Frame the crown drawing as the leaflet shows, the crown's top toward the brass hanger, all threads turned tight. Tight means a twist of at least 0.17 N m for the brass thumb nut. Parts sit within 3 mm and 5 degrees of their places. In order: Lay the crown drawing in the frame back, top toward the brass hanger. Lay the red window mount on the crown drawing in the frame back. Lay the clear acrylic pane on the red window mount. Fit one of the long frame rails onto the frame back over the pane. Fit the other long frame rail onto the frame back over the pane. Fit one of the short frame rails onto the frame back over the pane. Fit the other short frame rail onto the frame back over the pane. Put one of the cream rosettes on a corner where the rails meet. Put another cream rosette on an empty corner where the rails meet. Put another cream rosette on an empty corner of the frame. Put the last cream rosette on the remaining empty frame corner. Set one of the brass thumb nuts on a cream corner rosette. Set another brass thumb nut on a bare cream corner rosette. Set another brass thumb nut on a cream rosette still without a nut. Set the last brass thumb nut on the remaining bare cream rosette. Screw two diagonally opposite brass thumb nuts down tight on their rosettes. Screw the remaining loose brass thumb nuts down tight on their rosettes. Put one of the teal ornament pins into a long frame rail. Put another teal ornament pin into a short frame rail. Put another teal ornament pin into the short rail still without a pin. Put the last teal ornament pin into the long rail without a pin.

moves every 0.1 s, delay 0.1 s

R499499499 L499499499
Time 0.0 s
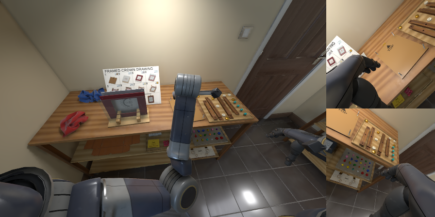C545 R620608302500600500509500600096t515488623i521606624m504606625r487607622l472604602e610612225 L525596345500600500491500400096t515512623i521394624m504394625r487393622l472396602e513599266 E506545

B503499502
B511495508
B522490516
B534486523
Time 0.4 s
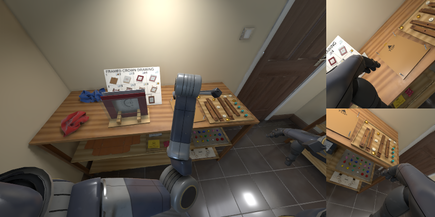C545 R621608303500600500509500600096t515488623i521606624m504606625r487607622l472604602e611612226 L526595345500600500491500400096t515512623i521394624m504394625r487393622l472396602e514599267 E506545

B543483529
B550480534
B554479538
B556478540
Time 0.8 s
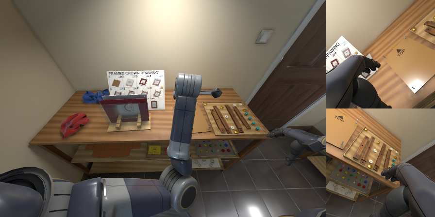C545 R621608303499600500509500600096t515488623i521606624m504606625r487607622l472604602e610612225 L526596345500600500491500400096t515512623i521394624m504394625r487393622l472396602e513599266 E506545

B556478540
B553479537
B549481534
B542484529
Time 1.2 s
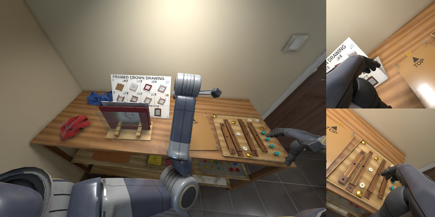C545 R620608302499600500509500600096t515488623i521606624m504606625r487607622l472604602e609612220 L525596345500600500491500400096t515512623i521394624m504394625r487393622l472396602e512599263 E506545

B533487523
B522491516
B511495509
hold
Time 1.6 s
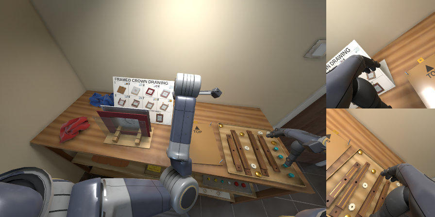C546 R620608301499600500509500600096t515488623i521606624m504606625r487607622l472604602e609612222 L525596344500600499491499400096t515512623i521394624m504394625r487393622l472396602e513599263 E506545

hold
hold
hold
hold
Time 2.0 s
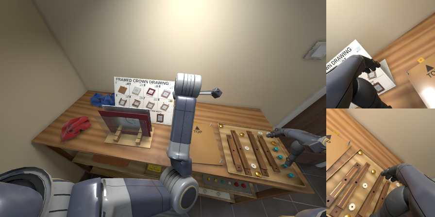C545 R620608302500600500509500600096t515488623i521606624m504606625r487607622l472604602e611612225 L525595345500600500491500400096t515512623i521394624m504394625r487393622l472396602e514599266 E506545

hold
hold
hold
hold
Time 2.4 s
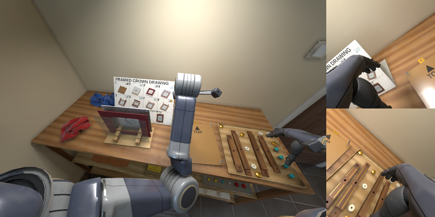C545 R620608302500600500509500600096t515488623i521606624m504606625r487607622l472604602e610612225 L525596345500600500491500400096t515512623i521394624m504394625r487393622l472396602e513599266 E506545

hold
L499499500
L499498501500500499500
L499495502501501498500
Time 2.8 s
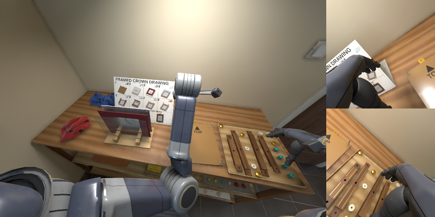C545 R620608302500600500509500600096t515488623i521606624m504606625r487607622l472604602e610612225 L525596345500600500491500400096t515512623i521394624m504394625r487393622l472396602e513599266 E506545

L500492503501502496500e498499508
L500489505502503495500e496499512
L499486507502504494500e496498514
L500483508503504493500e495497517
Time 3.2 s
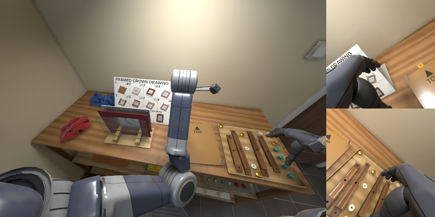C545 R620608302500600500509500600096t515488623i521606624m504606625r487607622l472604602e610612225 L526592347506600502487503401096t515512623i521394624m504394625r487393622l472396602e513598269 E506545

L500479509504505492500e494497519
L499476509505507492500e492496521
L498473509505508492500e490495524
L497470509506509491500e488495526
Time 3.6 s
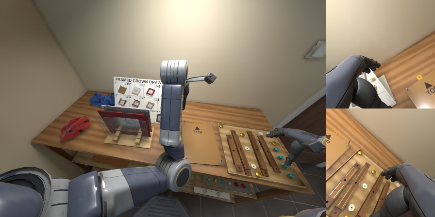C545 R620608302500600500509500600096t515488623i521606624m504606625r487607622l472604602e610612225 L527584351516599506481509402096t515512623i521394624m504394625r487393622l472396602e510597277 E506545

L495468508507510491500e486495527
L493466506508511492500e483494529
L492465503509512494500e480494529
L491464500511513495500e477494529
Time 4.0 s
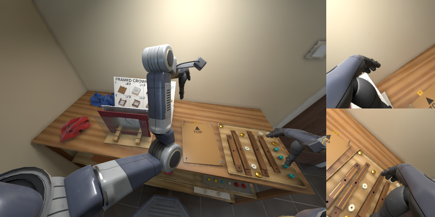C545 R620608302500600500509500600096t515488623i521606624m504606625r487607622l472604602e610612225 L525568355530594514466524409096t515512623i521394624m504394625r487393622l472396602e504595288 E506545

L489465497511514496500e474494529
L487468493511515497500e471493529
L486470490512516499500e467493528
L485474486512517502500e464492527
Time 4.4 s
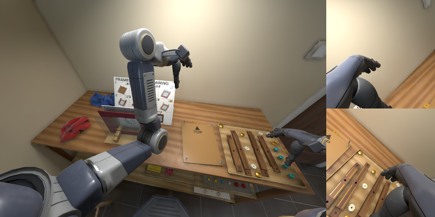C545 R620608302500600500509500600096t515488623i521606624m504606625r487607622l472604602e610612224 L521554354537590523449540424096t515512623i521394624m504394625r487393622l472396602e492592301 E506545

L483478482512517504500e461491525
L481482479511517506500e458492523
L478487478510516507500e453490521
L474490477509514507500e447489518
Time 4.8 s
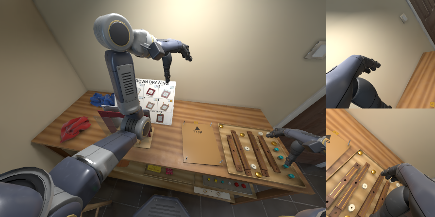C545 R621608302500600500509500600096t515488623i521606624m504606625r487607622l472604602e610612224 L514545347536588529429547447096t515512623i521394624m504394625r487393622l472396602e475588312 E506545

L470493476507510507500e444488514
L468494476505505506500e443486509
L468496477503501505500e442486504
L469498478501498503500e442485498
